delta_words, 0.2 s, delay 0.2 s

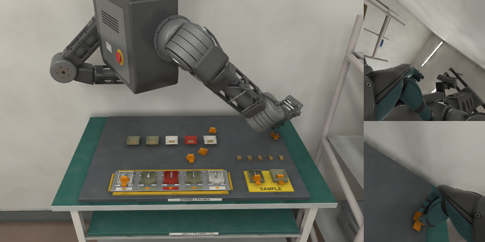R 440 825 1199, 0 100 0, 10 0 99, 3, tips 15 37 124, 24 54 125, 6 55 125, -10 41 58. L -84 355 1175, -24 -90 -37, -97 22 10, 96, tips 15 12 123, 21 -106 124, 4 -106 125, -13 -107 122. Base. Camera 873, 0 54 84, 100 0 0

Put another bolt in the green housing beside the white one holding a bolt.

R left 30 up 39 near 24 tipaway 0 close 3t501517494i498491496m500492496r500501498 L right 0t500500500m500500500 B500500500
